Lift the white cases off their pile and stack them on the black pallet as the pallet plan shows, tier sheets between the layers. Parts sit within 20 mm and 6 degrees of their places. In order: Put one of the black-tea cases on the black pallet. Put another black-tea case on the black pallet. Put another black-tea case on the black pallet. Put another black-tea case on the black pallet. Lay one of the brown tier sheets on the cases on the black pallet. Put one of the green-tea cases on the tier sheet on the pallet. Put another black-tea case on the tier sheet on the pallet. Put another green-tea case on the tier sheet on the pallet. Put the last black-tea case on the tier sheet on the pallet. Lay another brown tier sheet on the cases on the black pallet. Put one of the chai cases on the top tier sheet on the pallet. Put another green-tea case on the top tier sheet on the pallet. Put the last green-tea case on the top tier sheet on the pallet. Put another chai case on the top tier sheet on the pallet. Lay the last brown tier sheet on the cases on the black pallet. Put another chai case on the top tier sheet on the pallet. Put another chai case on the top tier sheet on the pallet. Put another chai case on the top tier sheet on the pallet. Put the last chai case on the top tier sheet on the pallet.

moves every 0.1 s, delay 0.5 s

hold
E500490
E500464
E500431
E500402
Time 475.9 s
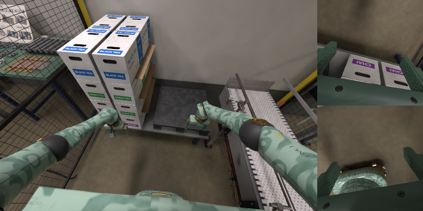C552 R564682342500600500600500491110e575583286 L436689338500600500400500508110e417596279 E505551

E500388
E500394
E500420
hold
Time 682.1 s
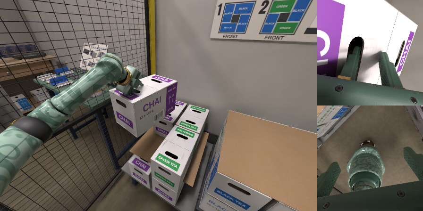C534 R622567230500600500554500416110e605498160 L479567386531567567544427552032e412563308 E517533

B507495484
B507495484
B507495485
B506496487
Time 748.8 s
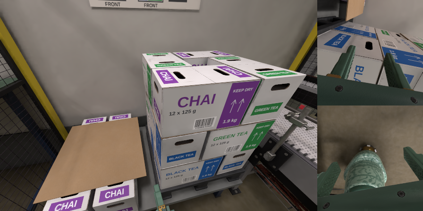C533 R615565209500600500553500416110e590501142 L500645305472502596500400502050e447618257 E517533

hold
L500499500
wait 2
B500499501
B503493510
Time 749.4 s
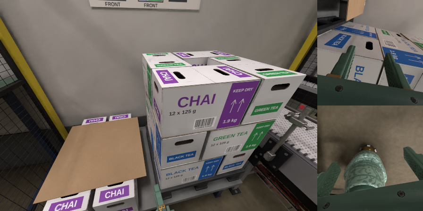C533 R615565209500600500553500416110e590501142 L500645306473502596500400502050e447618257 E517533

B507483527
B512473544
B516467555
B518464559
B517465557
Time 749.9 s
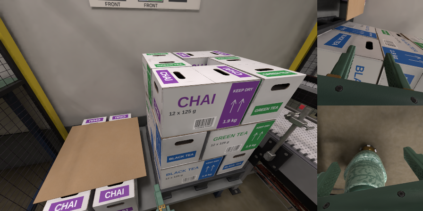C533 R615565209500600500553500416110e590501142 L500645306473502596500400502050e447618257 E517533

B513471547
L500499500 B508481530
hold
hold
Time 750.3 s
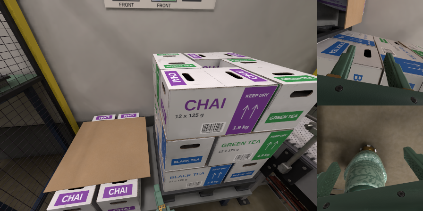C533 R615566209500600500553500416110e590501142 L500645306473502596500400502050e447618257 E517533

hold
hold
L501508505501499500500
L502517510
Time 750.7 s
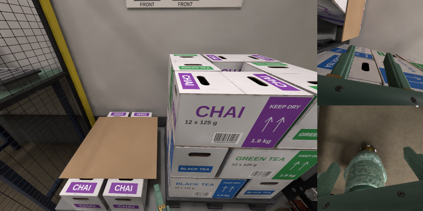C533 R615566209499600500554500416110e590501142 L499645306473502596500400503050e447618257 E517533

L502524515501499500500
L501527518501499500500
L497525521
L494520522
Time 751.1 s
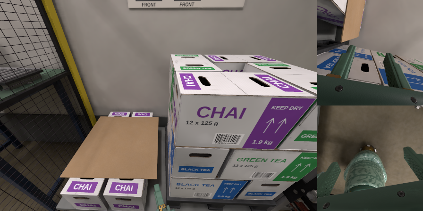C533 R615565209500600500553500416110e590501142 L500645306473502596500400502050e447618257 E517533

L493514523
L493509522
L493505522
L494502520
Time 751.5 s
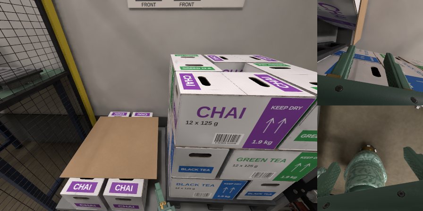C533 R615565209500600500553500416110e590501142 L501654312471500596501400500050e454617258 E517533

L495500517
L496500513
L497499508
hold
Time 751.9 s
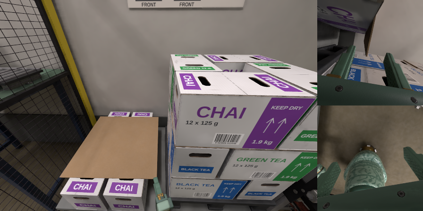C533 R615565209500600500553500416110e590501142 L498661322470499596501400500050e458615262 E517533

hold
L500500499500500500460
L500500499500500500460
L500500500500500499460
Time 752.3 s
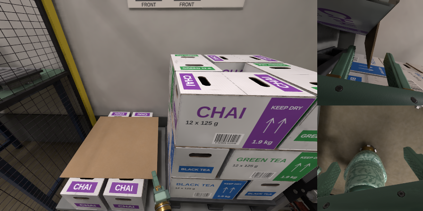C533 R615565209500600500553500416110e590501142 L496661328470500596500400500050e458614265 E517533

L500499500500500499483
hold
hold
hold
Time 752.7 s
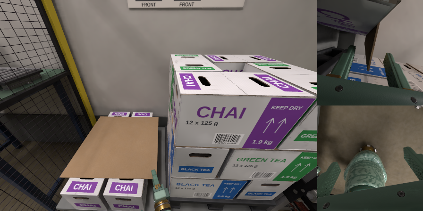C533 R615565209500600500553500416110e590501142 L495661330471500596500400500048e458614266 E517533

hold
hold
hold
L499500499
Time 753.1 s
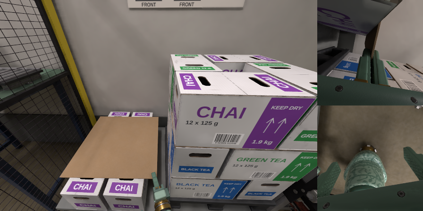C533 R615565209500600500553500416110e590501142 L495661330471500596500400500003e458614266 E517533

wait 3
L500492499e495498506
L500484498e487499508
L500478495
L499474492
L498469488
L498465486
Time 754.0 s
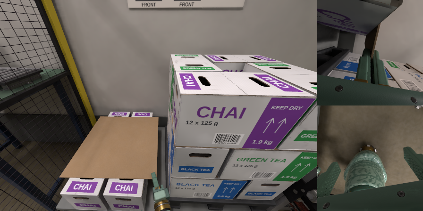C533 R615565209500600500553500416110e590501142 L495661330471500596500400500003e457614266 E517533

L496460490503501501500
L494456496503502502500e477495510
L493451502502502501500e477491516
L493448505502502501500
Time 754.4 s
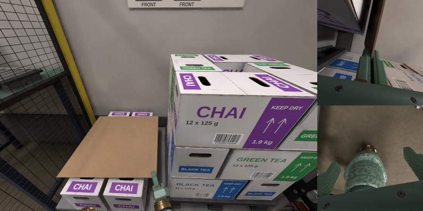C533 R615565209500600500554500416110e590501142 L495653327470502596499400502003e450614268 E517533

L493446506503502501500
L494446506
L495445506502501501500e491488516
L495445505e494490514
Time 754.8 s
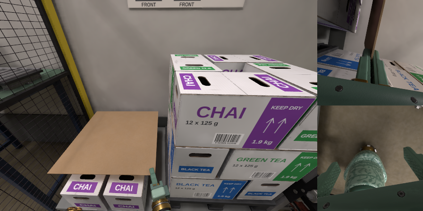C533 R615565209500600500553500416110e590501142 L494637323472502596499400502003e440614270 E517533

L496445505502501501500e497492511
L496445506502501501500e501493509
L496445507e504493511
L497446507502501500500
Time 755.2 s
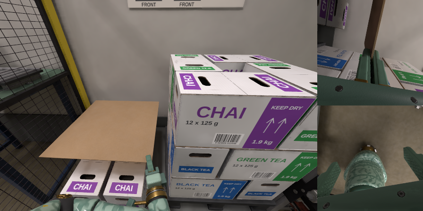C533 R615565209500600500553500416110e590501142 L491615326475502597499400502003e432609276 E517533

L498446507
L499445507e516490514
L500446507502501501500e520488515
L501446506e523487515
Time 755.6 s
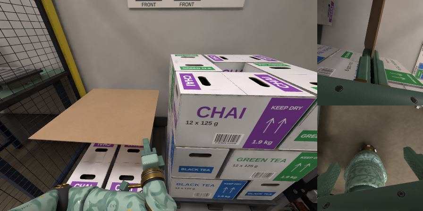C533 R615566209500600500553500415110e590501142 L489592328478502597500400502003e431606281 E517533

L501446506e529485515
L503445506e532481516
L506446506502500500500e535478514
L508447505e536474514
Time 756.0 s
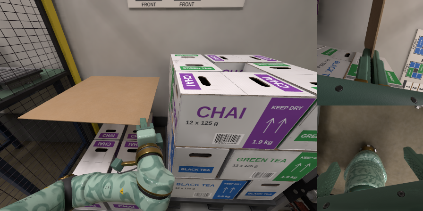C533 R615565209500600500553500416110e590501141 L488572331479502598499400502003e437602286 E517533

L513448503e540471512
L519450501e542468509
L527453499502499500500e541464505
L532458496502498501500e537463502
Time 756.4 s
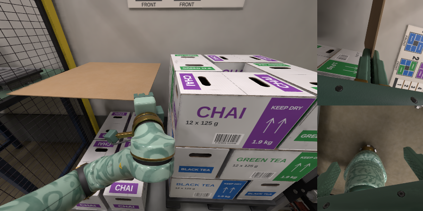C533 R615565209500600500553500416110e590501142 L489549334480502598500400502003e449596293 E517533

L536466492502499501500e534467497
L537475490502499501500e530473494
L530483491
L520490493501500501500
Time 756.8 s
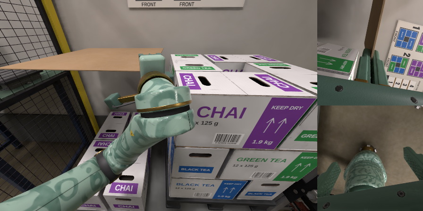C533 R615565209500600500554500416110e590501142 L495525337479502598500400502003e468583297 E517533

L509495497
hold
L500499500502500501500
L500499499502500501500
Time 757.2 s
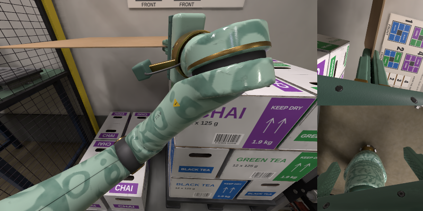C533 R615565209500600500553500416110e590501142 L510510334475501597499400501003e485569295 E517533

hold
hold
B497505493
B492515480
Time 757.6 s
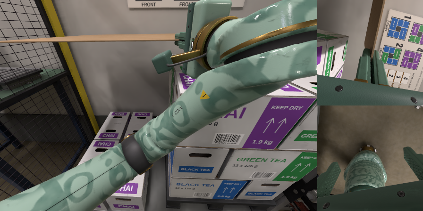C533 R615565209500600500553500416110e589501142 L515508333475501597499400501003e489566293 E517533

L498498498502500501500 B486525466
B481534453
B477542442
B475549434
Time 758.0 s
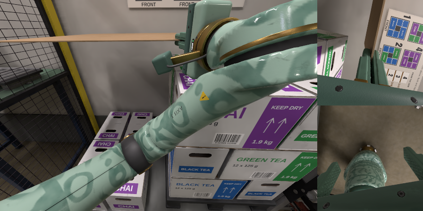C533 R615565209500600500553500416110e589501142 L515508333475501597500400501003e489566293 E517533

L498498499 B473553429
B472554427
B473553428
B474550432
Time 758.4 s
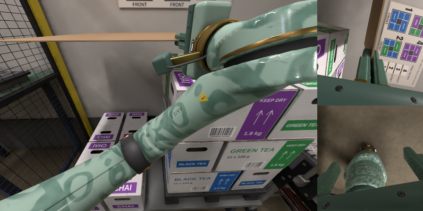C533 R615565209500600500553500416110e589501142 L515508333475500597500400500003e488566294 E517533

B477545439
B480537450
B485528462
B490517476
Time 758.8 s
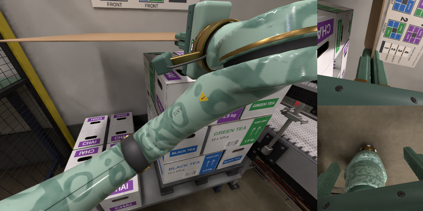C533 R615565209500600500553500416110e590501142 L515508333475500597500400500003e488566294 E517533

hold
hold
hold
hold
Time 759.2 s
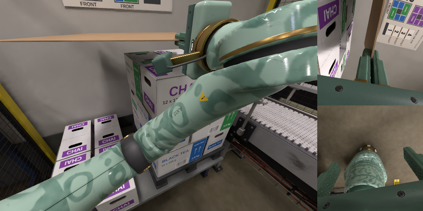C533 R615565209500600500553500415110e590501142 L515508333475500597500400500003e489566294 E517533

hold
L500499499
hold
hold
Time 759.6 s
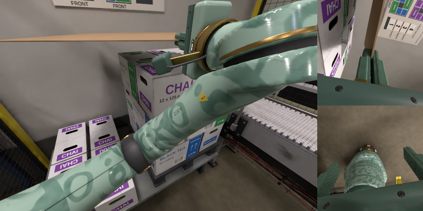C533 R615565209500600500553500416110e589501141 L515508333475500597500400500003e488566294 E517533

L501499499
L507498499501502501500
L515497499501505501500
L521499501501511501500
